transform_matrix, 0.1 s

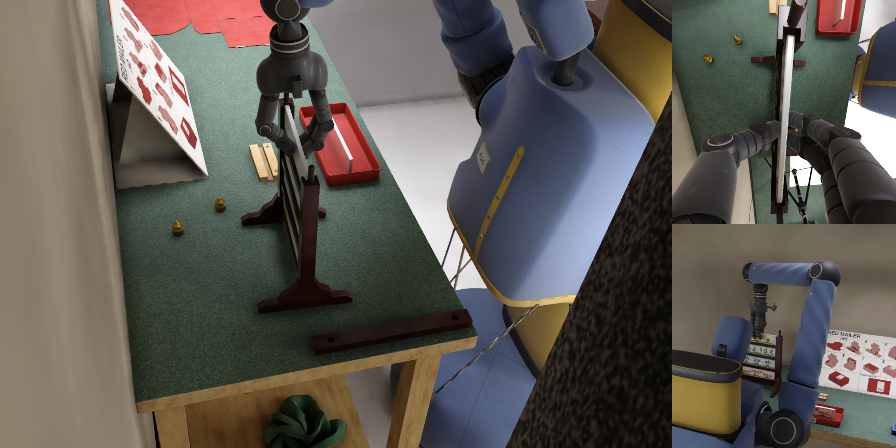R 605 113 276, -9 0 -100, -100 3 9, 2, tips 0 -14 176, 15 10 177, -15 10 177. Base. Camera 830 1099 1010, -22 -71 -67, -97 24 6
matrix: -0.028 -0.996 -0.089 0.605 -1.000 0.029 -0.003 0.113 0.005 0.089 -0.996 0.276; gripper: 0.002; thumb: 0.000 -0.014 0.176; index: 0.015 0.010 0.177; middle: -0.015 0.010 0.177
base: 0.000 0.000 0.000

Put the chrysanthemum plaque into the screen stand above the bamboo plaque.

matrix: -0.027 -0.996 -0.090 0.605 -1.000 0.028 -0.003 0.113 0.006 0.089 -0.996 0.276; gripper: 0.000; thumb: 0.000 -0.019 0.178; index: 0.015 0.019 0.180; middle: -0.015 0.017 0.179
